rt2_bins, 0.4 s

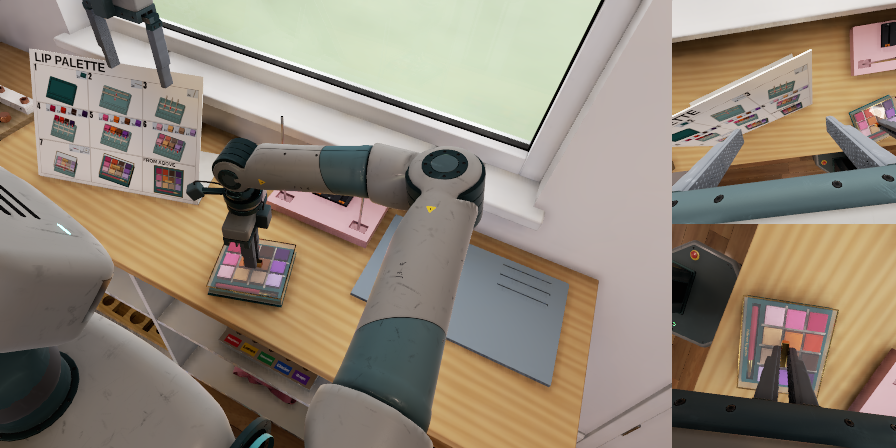R 474 124 56, 0 0 -100, 95 31 0, 11. L 605 458 317, 0 0 -100, 0 -100 0, 128. Base. Camera 42 -243 813, 60 26 -76, 45 -89 6

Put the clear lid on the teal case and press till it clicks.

0 128 128 120 127 128 128 255 128 128 128 128 128 128 0 128 128 128
